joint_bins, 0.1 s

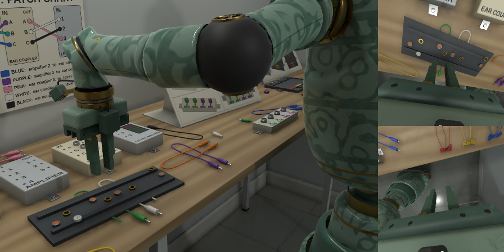R joints 125 100 -104 134 138 -124 63, 307 -414 193, 1 1 -100, 26 -97 -1, 25. L joints 111 119 -108 110 115 -103 39, 237 594 93, -1 -1 -100, 26 -97 1, 20. Torso joints 285. Base. Camera -367 832 405, 76 -55 -35, -59 -81 0

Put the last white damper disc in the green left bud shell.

128 128 128 128 128 128 128 57 130 128 124 114 125 133 112 47 128 128 128 128
